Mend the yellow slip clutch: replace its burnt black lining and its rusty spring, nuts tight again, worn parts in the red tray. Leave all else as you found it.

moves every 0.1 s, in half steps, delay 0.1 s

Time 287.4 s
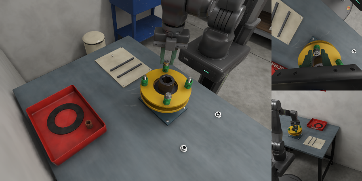C550 R531606370500600500599500484025e587487413

hold
hold
R502500501500452500500
R502500501500402500500
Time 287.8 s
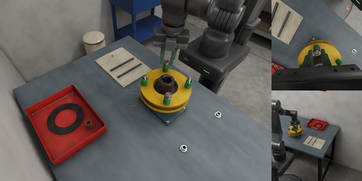C550 R531606370500600500600500497025e587487413

R501498503500384500500
R499498502500384500500
R500500500500384500500
R500500500500382500500
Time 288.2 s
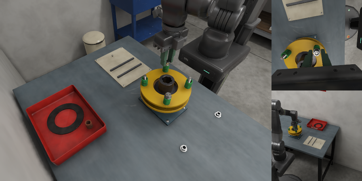C550 R531606370500600500574500567025e587487413

R502500501500382500500
R502498501500384500500
R502498501500384500500
R499498502500384500500
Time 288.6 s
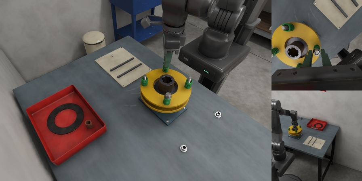C550 R531606370500600500497500600025e587487413

R499500502500384500500
R500500500500382500500
R502500501500382500500
R502500501500384500500
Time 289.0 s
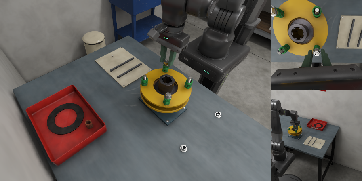C550 R531606370500600500415500552025e587487413

R502498501500384500500
R500498500500382500500
R499500502500382500500
R501500503500384500500
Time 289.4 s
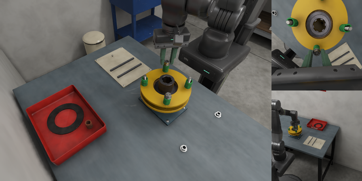C550 R531606370500600500402500479025e587487413

R502500501500384500500
R502498501500384500500
R500498500500384500500
R500500500500382500500
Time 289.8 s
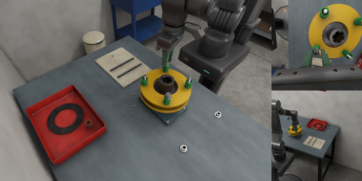C550 R531606370500600500453500412025e587487413

R502500501500382500500
R501500503500392500483
R501498503498432499500
hold
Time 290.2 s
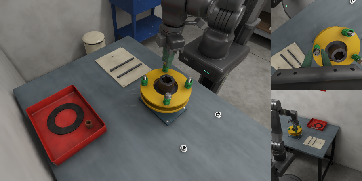C550 R531606370501600500534500406017e587487413

R500500500499496502500
R500500500499508502500
R500500500500548500500
R500500500500592500500
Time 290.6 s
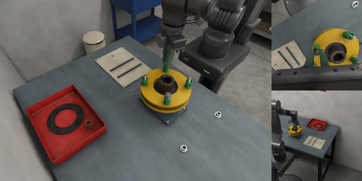C550 R531606370500600500521500402016e587487413

R500500500500614500500
R500500500500616500500
R500500500500616500500
R500500500500618500500
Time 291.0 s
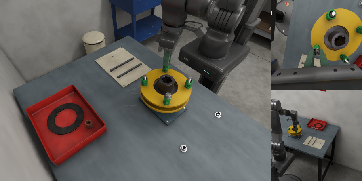C550 R531606370500600500450500414016e587487413

R500500500500618500500
R500500500500616500500
R500500500500616500500
R501500503500616500500
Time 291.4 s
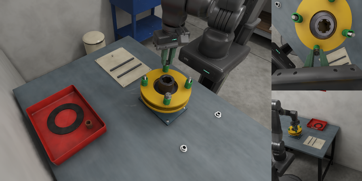C550 R531606370500600500400500494016e587487413

R501500503500618500500
R502500501500618500500
R502500501500616500500
R502500501500616500500
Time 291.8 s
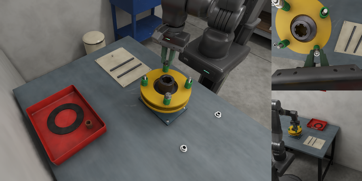C550 R531606370500600500424500565016e587487413

R502500501500618500500
R502500501500618500500
R502500501500616500500
R502500501500616500500
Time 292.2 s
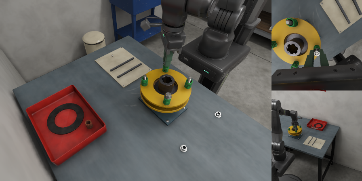C550 R531607370500600500512500599016e587487413

R502500501500618500500
R502500501500618500500
R502500501500616500500
R502500501500616500500
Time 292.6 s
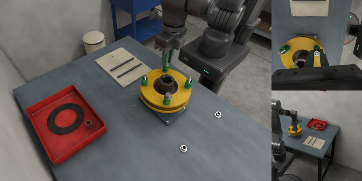C550 R531607370500600500577500563016e587487413

R502500501500616500500
R502500501500610500510
R502500501500570500509
hold
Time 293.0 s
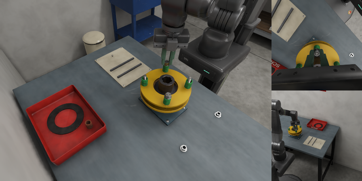C550 R531607370500600500599500488016e587487413

hold
hold
R500498500
R500498500500492500500
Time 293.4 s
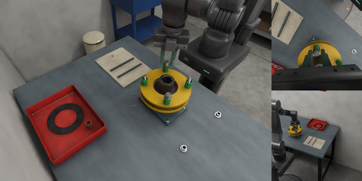C550 R531607370500600500599500484025e587487413

R500498500500452500500
R500500500500408500500
R501500503500388500500
R501500503500384500500
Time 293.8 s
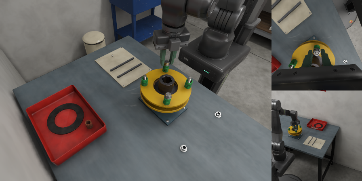C550 R531607370500600500592500539025e587487413

R502498501500384500500
R500498500500382500500
R500500500500382500500
R499500502500384500500
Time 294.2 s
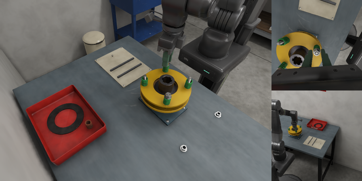C550 R531607370500600500539500592025e587487413

R501500503501384498500
R502498501501384498500
R500498500500382500500
R500500500500382500500
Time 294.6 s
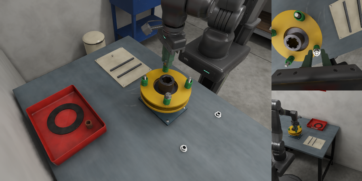C550 R531607370500600500455500589025e587487413

R502500501500384500500
R502500501500384500500
R501498503500384500500
R499498502500384500500
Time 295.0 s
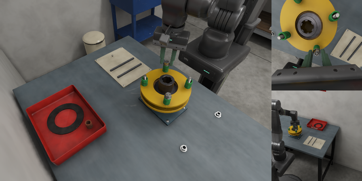C550 R531607370500600500403500523025e587487413

R500500500500382500500
R502500501500382500500
R502500501500384500500
R502498501500384500500
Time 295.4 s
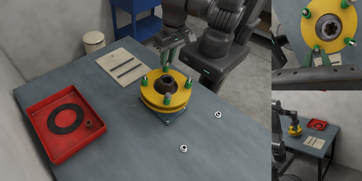C550 R531607370500600500420500440025e587487413

R500498500500384500500
R500500500500382500500
R501500503500382500500
R501500503500392500483
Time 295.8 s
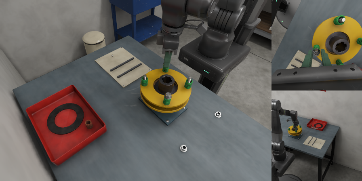C550 R531607370500600500506500400025e587487413

R502498501498432499500
hold
R500500500500496500500
R499500502
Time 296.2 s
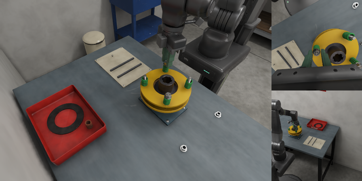C550 R531607370500600500535500406017e587487413

hold
hold
hold
R500500500500548500500
R500500500500598500500
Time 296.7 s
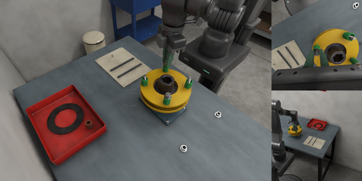C550 R531607370500600500523500403016e587487413

R500500500500616500500
R500500500500616500500
R500500500500616500500
R499500502500616500500
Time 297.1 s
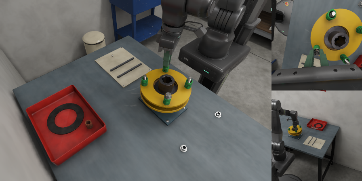C550 R531607370500600499440500420016e587487413

R499500502500618500500
R499500502500618500500
R499500502500616500500
R501500503500616500500
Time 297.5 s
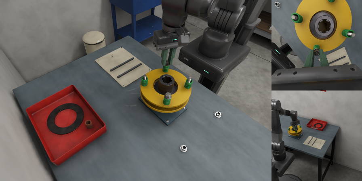C550 R531607370500600500400499494016e587487413

R501500503501618498500
R501500503501618498500
R501500503500616500500
R502500501500616500500
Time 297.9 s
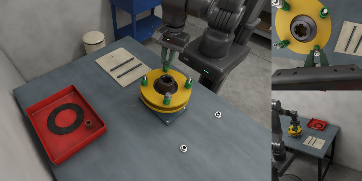C550 R531607370500600500424500565016e587487413

R502500501500618500500
R502500501500618500500
R502500501500616500500
R502500501500616500500
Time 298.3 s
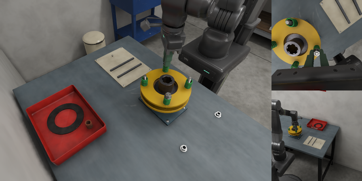C550 R531607370500600500501500600016e587487413

R502500501500618500500
R502500501500618500500
R502500501500616500500
R502500501500616500500
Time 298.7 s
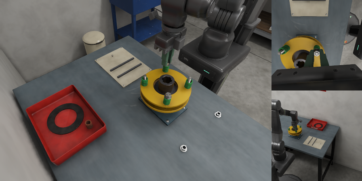C550 R531607370500600500577500563016e587487413

R502500501500616500500
R502500501500610500510
R500500500500570500509
hold
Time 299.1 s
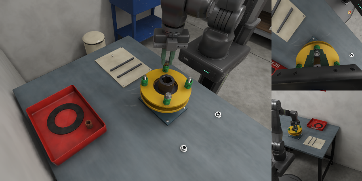C550 R531607371500600500599500485016e586487413

hold
hold
R502498501500500500500
R502498501500492500500
R502500501500452500500
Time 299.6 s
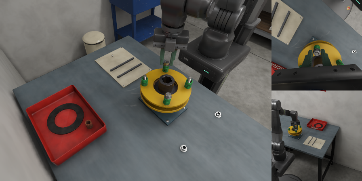C550 R531607370500600500599500484025e586487413

R502500501500408500500
R500500500500388500500
R499498502500384500500
R501500503500382500500
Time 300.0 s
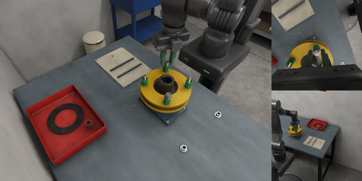C550 R531607370500600500587500549025e586487412

R502500501500382500500
R500498500500384500500
R500498500500384500500
R502500501500384500500
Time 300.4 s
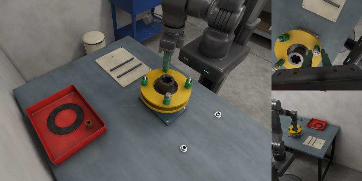C550 R531607370500600500529500596025e587487413

R502500501500382500500
R501498503501382498500
R499498502501384498500
R500500500500384500500
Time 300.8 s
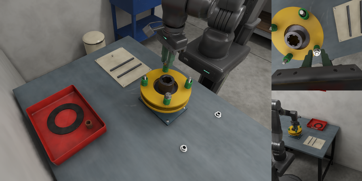C550 R531607370500600500436500577025e587487413

R502500501500384500500
R502500501500382500500
R500500500500382500500
R500500500500384500500
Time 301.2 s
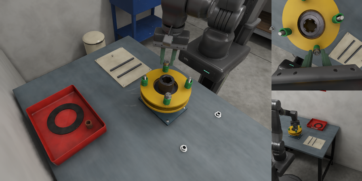C550 R531607370500600500401500512025e587487413

R501498503500384500500
R501498503500384500500
R502500501500384500500
R500500500498382499500
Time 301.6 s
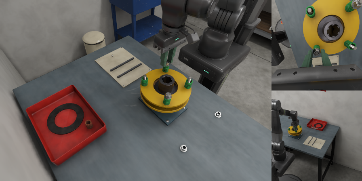C550 R531607370500600500435500424025e587487413

R500500500498382499500
R501498503500384500500
R502498501500392500483
R502498501500432500500
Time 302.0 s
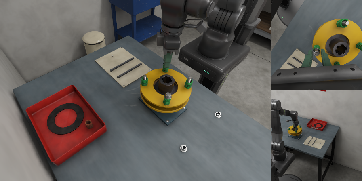C550 R531607370500600500506500400025e586487413

R500500500500474500500
hold
hold
hold
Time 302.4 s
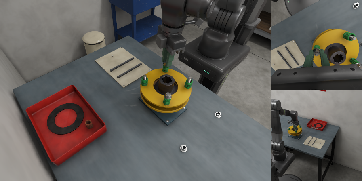C550 R531607370500600500536500407016e586487412

R502500501499508502500
R500500500499548502500
R502500501500588500500
R500500500500608500500
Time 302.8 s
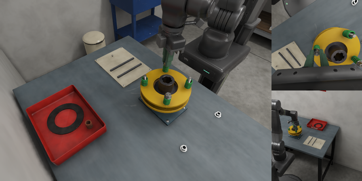C550 R531607370500600500522500402016e587487413

R500500500500612500500
R500500500500612500500
R500500500500612500500
R500500500500612500500
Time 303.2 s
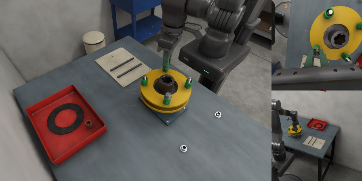C550 R531607370500600500444500417016e586487413

R500500500500612500500
R502500501500612500500
R502500501500612500500
R502500501500610500500
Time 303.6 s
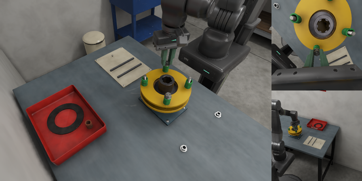C550 R531607370500600500401500486016e586487413

R502500501500610500500
R500500500500612500500
R502500501500612500500
R502500501500612500500
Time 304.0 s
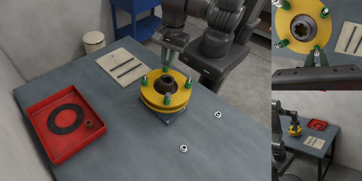C550 R531607370500600500430500571016e586487412

R502500501500612500500
R502500501500614500500
R502500501500614500500
R502500501500612500500
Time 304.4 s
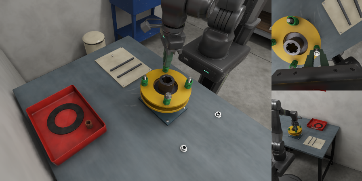C550 R531607370500600500506500600016e586487412

R502500501500610500500
R502500501500600500500
R502500501500584500500
R502500501500562500500
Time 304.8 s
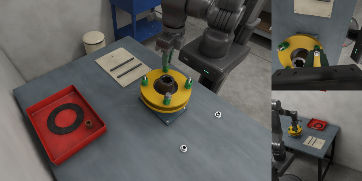C550 R531607370500600500573500569016e586487412

R502500501500544500500
R502500501500526500500
hold
hold
